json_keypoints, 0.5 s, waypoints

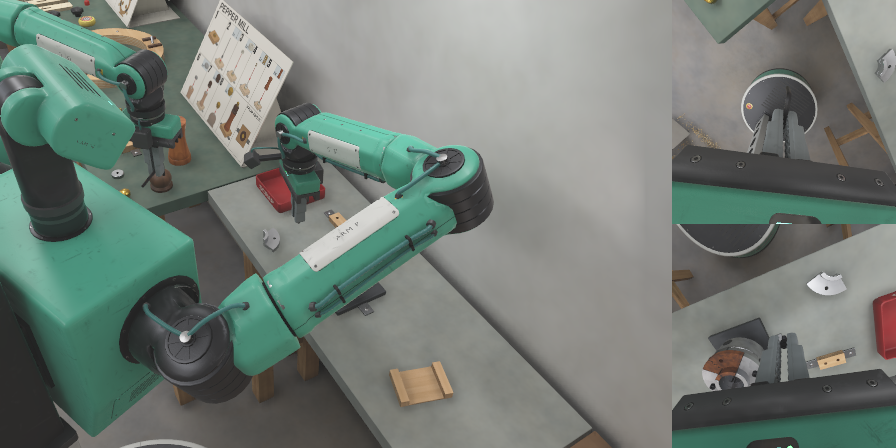R 503 -43 1022, -1 0 -100, 52 86 -1, 8. L 363 213 1087, -1 1 -100, 44 -90 -1, 4. Base. Camera -237 -661 1855, 61 43 -66, 61 -79 5
{"right": {"points": [503.9, -42.7, 1142.2, 495.4, -54.9, 1022.3, 510.0, -30.5, 1022.2]}, "left": {"points": [364.0, 212.6, 1206.9, 368.0, 202.6, 1086.8, 357.5, 224.0, 1087.1]}, "base": [0.0, 0.0, 0.000]}

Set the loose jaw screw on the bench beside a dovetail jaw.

{"right": {"points": [521.2, 36.1, 1067.6, 513.6, 29.8, 947.6, 527.7, 44.0, 947.6]}, "left": {"points": [363.9, 212.9, 1206.6, 367.0, 204.5, 1086.5, 358.2, 222.5, 1086.7]}, "base": [-0.1, -0.1, 0.000]}
